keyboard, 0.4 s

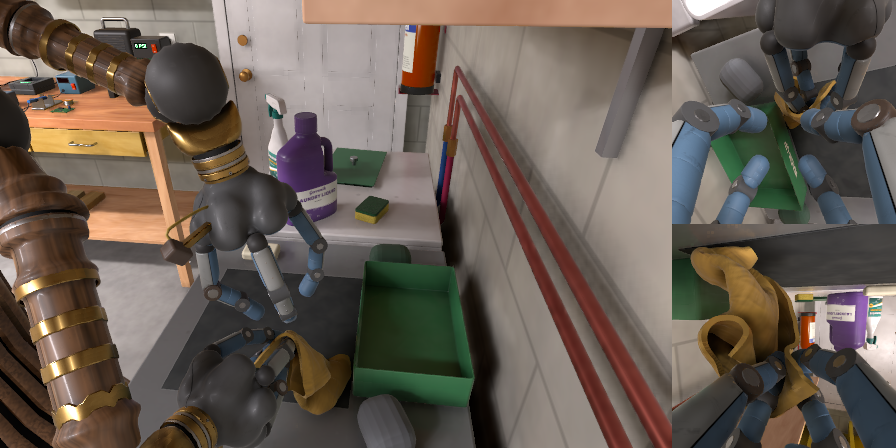R -84 495 447, 41 26 88, -56 -68 47, 0, tips 0 -6 182, 15 5 180, 3 13 182, -11 1 182. L -76 379 434, 28 96 -8, -90 24 -36, 50, tips 0 35 179, 35 0 179, 0 -35 179, -35 0 179. Base. Camera 610, 0 52 85, 100 0 0

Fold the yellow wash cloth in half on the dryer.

L> a3 w13 k1 e3 l2 x1
